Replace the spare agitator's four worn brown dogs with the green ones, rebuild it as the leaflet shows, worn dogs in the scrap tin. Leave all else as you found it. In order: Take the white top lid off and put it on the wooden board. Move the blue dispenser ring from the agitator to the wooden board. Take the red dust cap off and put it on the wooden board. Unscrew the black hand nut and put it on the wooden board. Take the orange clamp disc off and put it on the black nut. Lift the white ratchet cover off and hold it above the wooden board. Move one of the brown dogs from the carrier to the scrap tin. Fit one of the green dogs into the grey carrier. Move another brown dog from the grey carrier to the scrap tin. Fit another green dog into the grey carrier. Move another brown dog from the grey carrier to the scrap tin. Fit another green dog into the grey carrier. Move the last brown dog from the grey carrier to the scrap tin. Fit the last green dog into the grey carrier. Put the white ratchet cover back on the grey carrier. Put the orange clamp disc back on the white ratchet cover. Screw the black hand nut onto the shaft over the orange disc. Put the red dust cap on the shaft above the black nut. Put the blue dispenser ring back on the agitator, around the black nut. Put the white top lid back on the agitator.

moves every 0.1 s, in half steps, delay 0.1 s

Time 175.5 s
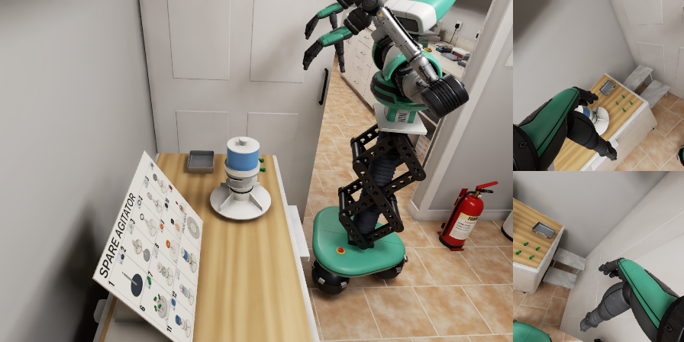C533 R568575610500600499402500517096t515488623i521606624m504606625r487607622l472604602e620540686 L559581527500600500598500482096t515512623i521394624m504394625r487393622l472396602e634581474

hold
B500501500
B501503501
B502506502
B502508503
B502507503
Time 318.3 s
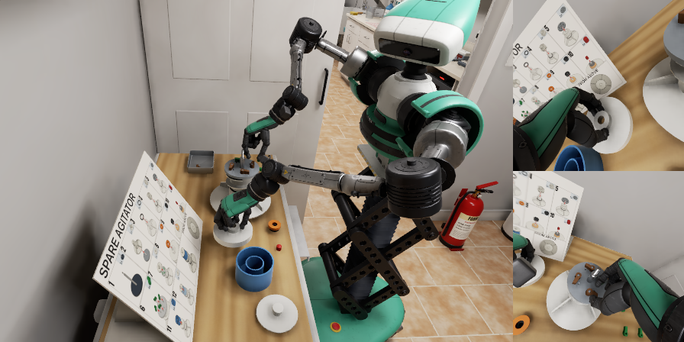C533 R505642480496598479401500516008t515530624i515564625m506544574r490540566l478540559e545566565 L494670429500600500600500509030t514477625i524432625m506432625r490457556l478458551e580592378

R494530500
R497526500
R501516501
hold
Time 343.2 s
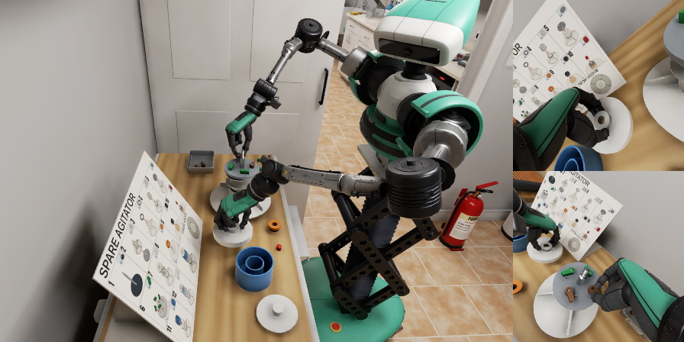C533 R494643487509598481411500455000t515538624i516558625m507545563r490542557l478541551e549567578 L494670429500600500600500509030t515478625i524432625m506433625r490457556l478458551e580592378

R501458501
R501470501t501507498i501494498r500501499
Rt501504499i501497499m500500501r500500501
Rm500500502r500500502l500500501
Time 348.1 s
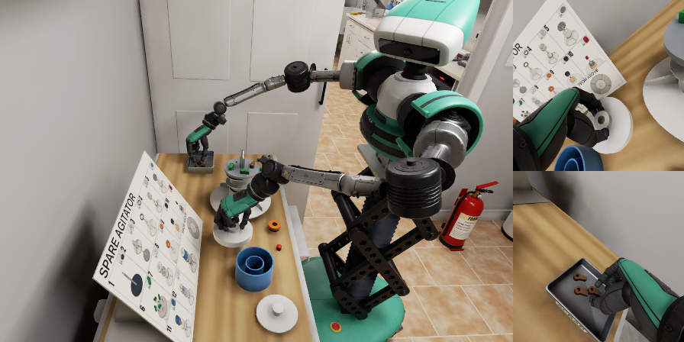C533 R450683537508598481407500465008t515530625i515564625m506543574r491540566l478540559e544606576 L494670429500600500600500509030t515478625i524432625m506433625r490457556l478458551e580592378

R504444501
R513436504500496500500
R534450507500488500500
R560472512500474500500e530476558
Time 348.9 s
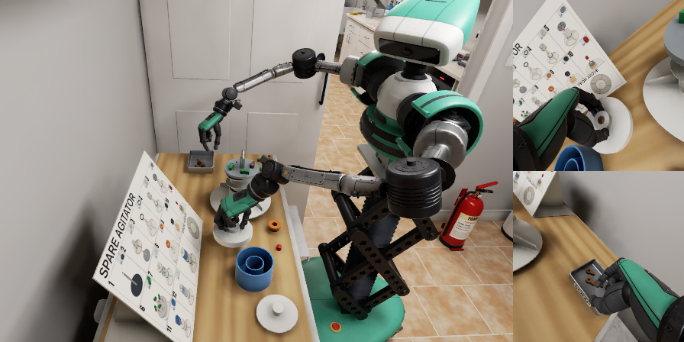C533 R467670540511598483418500442008t515530625i515564625m506543574r491540566l478539560e555597596 L494670429500600500600500509030t515478625i524432625m506433625r490457556l478458551e580592378

R588504517499460499500
R590504518499460499500
R590504518499460499500
R590504515500460497500
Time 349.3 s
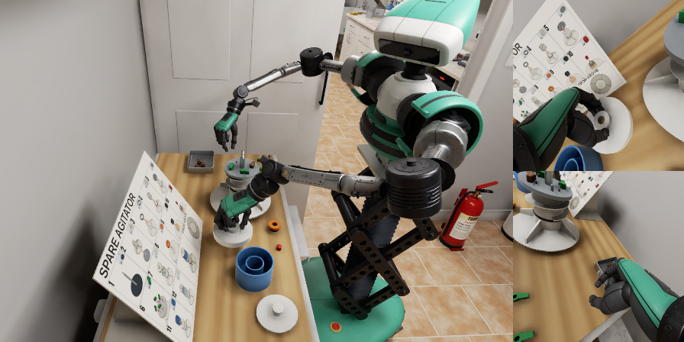C533 R485671543515598487436500423008t515530625i515564625m506543574r491540566l478539560e564598605 L494670429500600500600500509030t515478625i524432625m506433625r490457556l478458551e580592378

R590504515500460497500
R588504517499460499500e538496527
R584508516499460499500
R575516513499460499500
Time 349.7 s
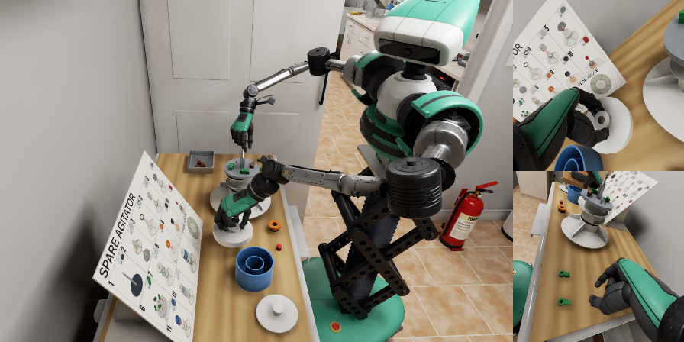C533 R503672547518598492459500409008t515530625i515564625m506543574r491540566l478539560e572598610 L494670429500600500600500509030t515478625i524432625m506433625r490457556l478458551e580592378

R557530509500460497500
R530538506500460497500
R510534501500468500500
R501518499500484500500
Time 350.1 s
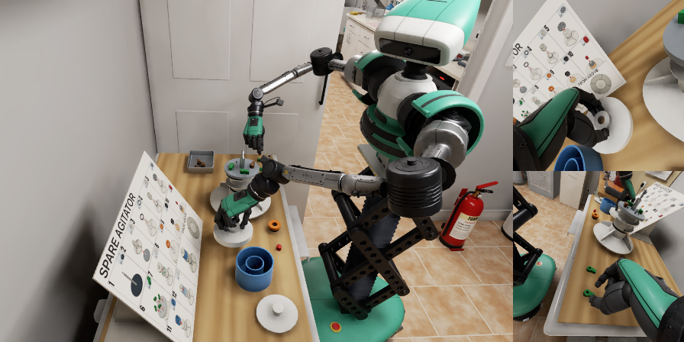C533 R513678549521598497486500401008t515530625i515564625m506543574r491540566l478539560e570601609 L494670429500600500600500509030t515478625i524432625m506433625r490457556l478458551e580592378

R500504500
hold
R501500501500500500500
R501502499
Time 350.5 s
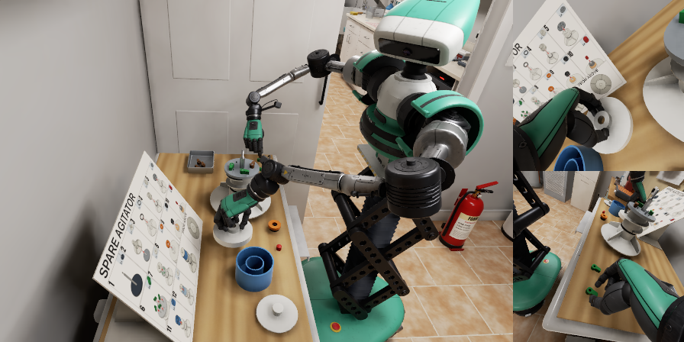C533 R513679549521598498490500401008t515530625i515564625m506543574r491540566l478539560e570601609 L494670429500600500600500509030t515478625i524432625m506433625r490457556l478458551e580592378

R500512494500508500500
R500522492500516500500
R503526494500514500500
R503524497
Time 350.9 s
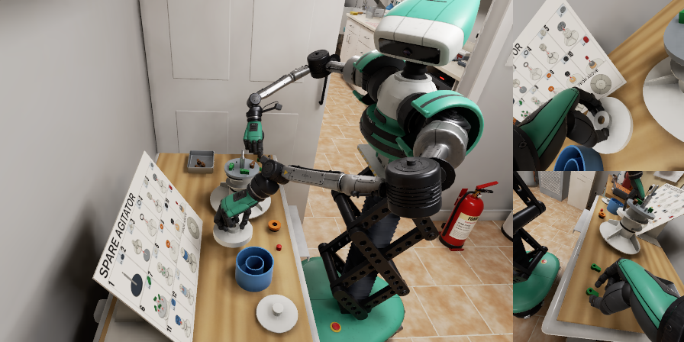C533 R513682547521598496483500401008t515530625i515564625m506543574r491540566l478539560e570602609 L494670429500600500600500509030t515478625i524432625m506433625r490457556l478458551e580592378

R501514499
hold
hold
hold
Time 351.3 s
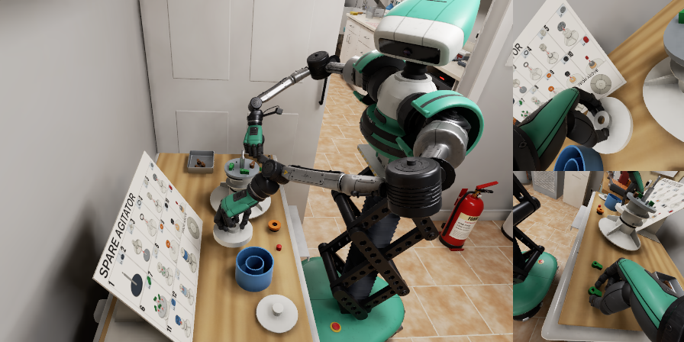C533 R513685547520598496482500402008t515530625i515564625m506543574r491540566l478539560e570603609 L494670429500600500600500509030t515478625i524432625m506433625r490457556l478458551e580592378

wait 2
Rt500506500i501495500
hold
R500500500i501495500
Rt499505500i500495500
R500498500t500502499i500498499
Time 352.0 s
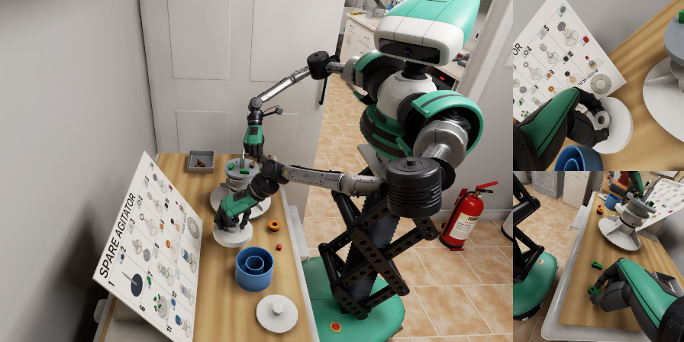C533 R513685547520598496482500402001t515535625i516559626m506543574r491540566l478539560e570603609 L494670429500600500600500509030t515478625i524432625m506433625r490457556l478458551e580592378

R500492500t500505498i500495498m500500499r500500499l501500499
R500482500t501505498i501495498m500500497r500500497l501500497
R500470500t501507498i501494498e502484504
R500462500m500500497r500500497
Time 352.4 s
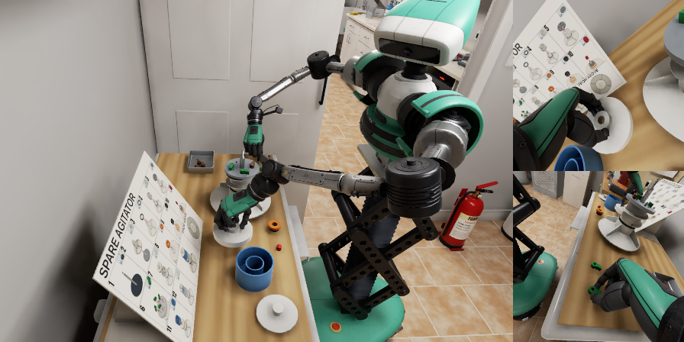C533 R513683547520598496482500402000t515536624i516558625m506543572r491540564l479539558e571601609 L494670429500600500600500509030t515478625i524432625m506433625r490457556l478458551e580592378

R500458500m500500497r499500497l500500498
R501472501m500500497l500501498
Rm500500497r500501498
Rr500501498l500501498
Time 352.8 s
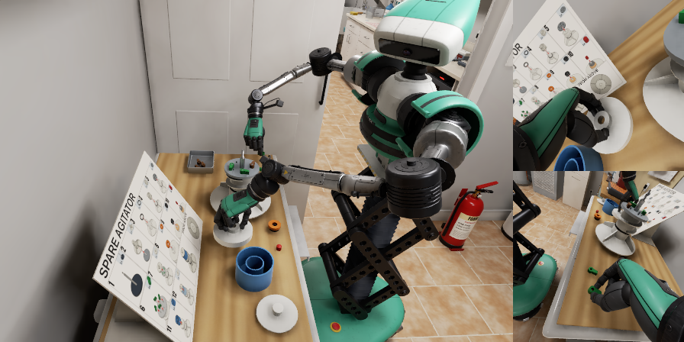C533 R513676547520598496482500402000t515536624i516558625m506543569r490540561l479540555e572599610 L494670429500600500600500509030t515478625i524432625m506433625r490457556l478458551e580592378

Ri501494498m500501498
Rt501507498r500501498
R498488490i501493498
R493468472m500500499l500500499
R487446449500498500500
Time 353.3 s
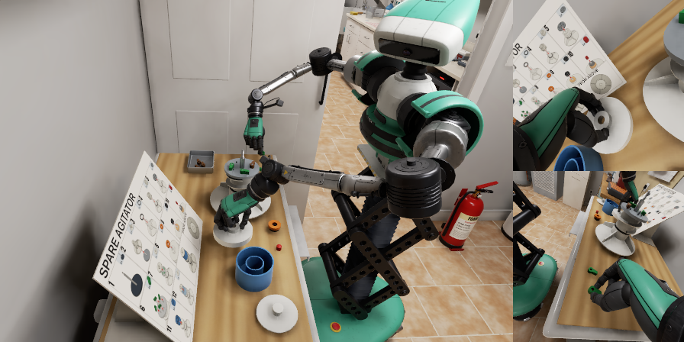C533 R512675546520598496482500402000t515536624i516558625m507544566r490541559l478540554e571599610 L494670429500600500600500509030t515478625i524432625m506433625r490457556l478458551e580592378

R485428431t501508498m500500499l500501499
R482416423m500500499
R482412420r499501499e459470470
R482414420
